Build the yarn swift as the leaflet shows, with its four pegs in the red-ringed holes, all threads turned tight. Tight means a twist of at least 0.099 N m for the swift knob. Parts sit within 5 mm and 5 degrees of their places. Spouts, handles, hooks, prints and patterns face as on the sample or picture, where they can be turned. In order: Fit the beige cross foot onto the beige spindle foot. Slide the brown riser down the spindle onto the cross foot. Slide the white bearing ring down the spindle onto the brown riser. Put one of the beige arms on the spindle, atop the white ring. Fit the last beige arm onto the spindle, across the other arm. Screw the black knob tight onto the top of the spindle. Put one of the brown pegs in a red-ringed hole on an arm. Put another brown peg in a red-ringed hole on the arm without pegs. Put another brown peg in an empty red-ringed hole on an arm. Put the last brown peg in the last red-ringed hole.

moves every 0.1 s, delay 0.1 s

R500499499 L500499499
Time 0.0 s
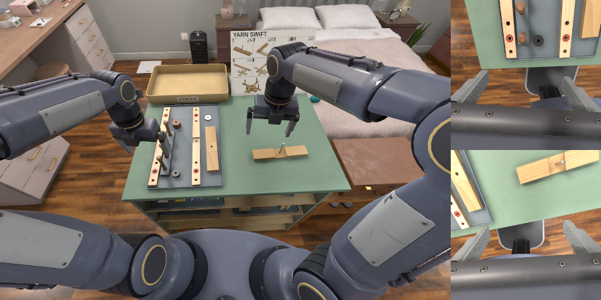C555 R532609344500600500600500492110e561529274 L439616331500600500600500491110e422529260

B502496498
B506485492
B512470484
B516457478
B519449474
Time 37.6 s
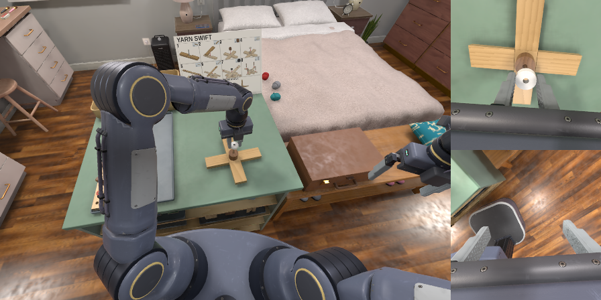C555 R609608300500600500593500463110e582533228 L507644358500600500597500523030e461544309

hold
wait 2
L499501499
L499503499
L499505499
L499505499
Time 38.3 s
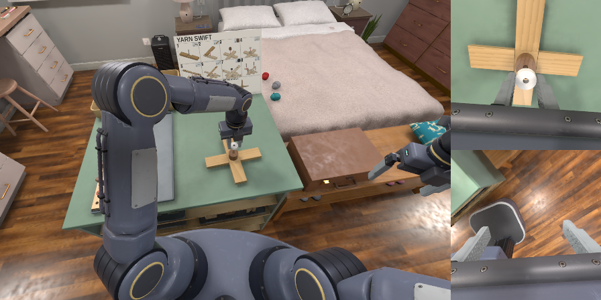C555 R609608300500600500593500463110e582533228 L507645358500600500597500523030e461544310

L498505499
L498505499
L499505500
L499504500
L499504499
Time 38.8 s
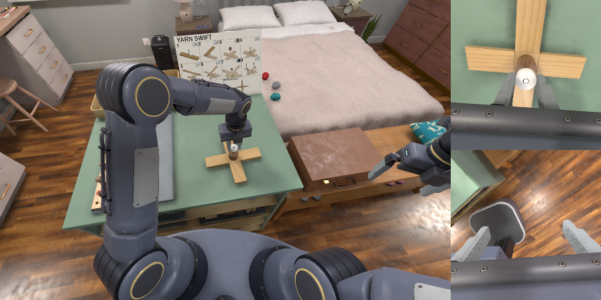C555 R609608300500600500593500463110e582533228 L507648358500600500597500523030e462545311

L499504499
hold
hold
hold
L499505499
L499512499
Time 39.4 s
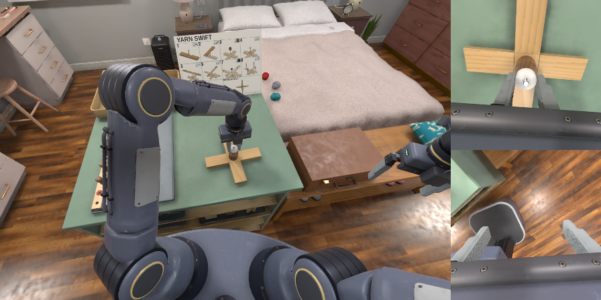C555 R609608300500600500593500463110e582533228 L507649358500600500597500523030e462546312

L499515499
L499511499e501506507
L499506499
hold
hold
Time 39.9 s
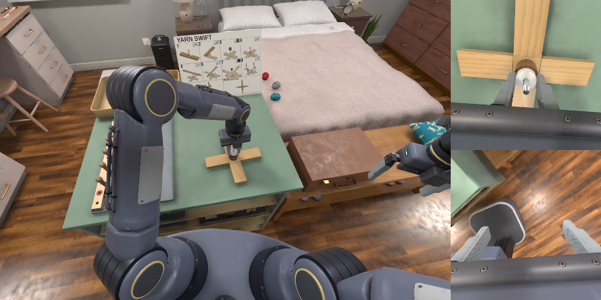C555 R609608300500600500593500463110e582533228 L507655358500600500597500523030e463548314

hold
L500499499500500500516
hold
hold
hold
hold
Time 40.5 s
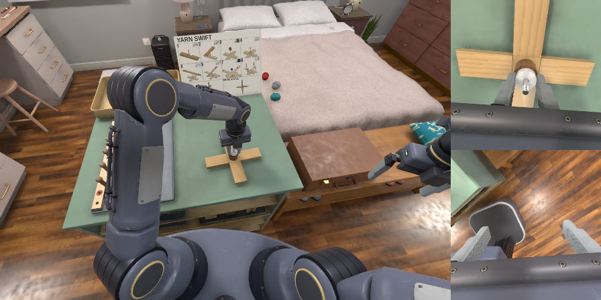C555 R609608300500600500593500463110e582533228 L507655357500600500597500523043e463548314

hold
hold
hold
L499493499
L498484499
L495470500
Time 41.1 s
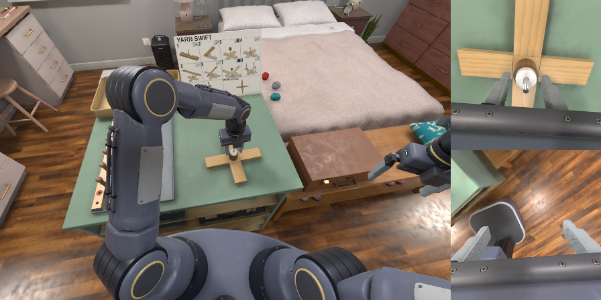C555 R609608300500600500593500463110e582533228 L507652357500600500597500523046e462547313

L489462501
L473469503
L456485504500500500504
L446498505
L445505506
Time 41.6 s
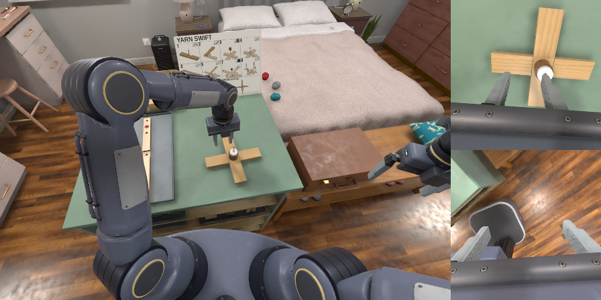C555 R609608300500600500593500463110e582533228 L491641360500600500597500523050e450541307

L444508506
L445509505500501500500
L445508505
L445508506
L445509506
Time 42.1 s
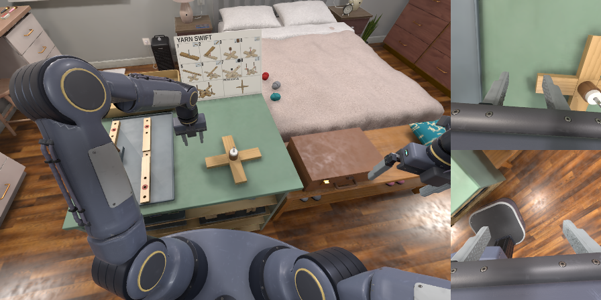C555 R609608300500600500593500463110e582533228 L462646363500600500598500522050e437541305

L445509506
L445508506
L444508506
L443508506
L446508505500501500500
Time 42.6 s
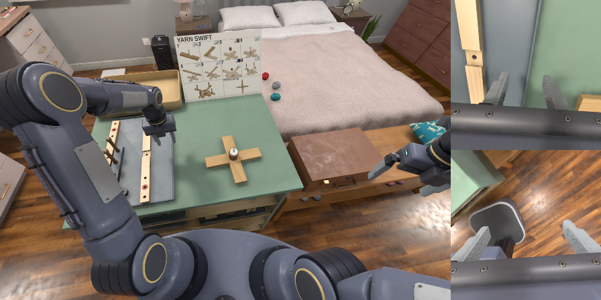C555 R609608300500600500593500463110e582533228 L432650367500600500598500522050e425544305

L449508505
L454507505
L466505504
L478503502
L490501500
